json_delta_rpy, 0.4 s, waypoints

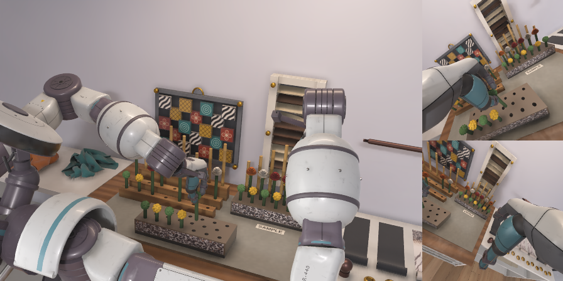R 489 -627 370, 0 0 -100, 100 0 0, 119, tips 21 -14 152, 30 130 154, 6 130 155. L 570 -291 194, 25 -2 -97, -97 0 -25, 18, tips 21 -39 153, 31 -79 154, 4 -77 150. Base. Camera -540 -725 860, 87 31 -38, 36 -93 5

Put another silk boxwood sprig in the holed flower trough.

{"right": {"position": {"x": -0.5, "y": -0.1, "z": 0.4}}, "left": {"position": {"x": -16.7, "y": -2.1, "z": -5.7}, "rotation": {"roll": 0.3, "pitch": 0.7, "yaw": -0.5}, "grip": 0.03, "thumb": {"thumb_x": -0.5, "thumb_y": -7.6, "thumb_z": -1.9}, "index": {"index_x": -0.2, "index_y": 2.9, "index_z": -0.7}, "middle": {"middle_x": 0.7, "middle_y": 2.8, "middle_z": -1.5}}, "base": {"forward": 0.0, "left": 0.1, "turn_left": 0.0}}
